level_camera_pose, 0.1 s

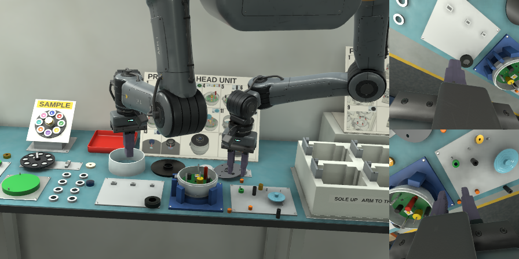R 156 680 1273, 1 100 0, 95 -1 -30, 28. L -161 623 1252, 0 100 0, 93 0 36, 0. Base. Camera 780, 2 40 92, 100 -4 0
R539670568501600500595499470028 L460656563500600500593500536000 B500500500

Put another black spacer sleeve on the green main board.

R550673571500600500596500471028
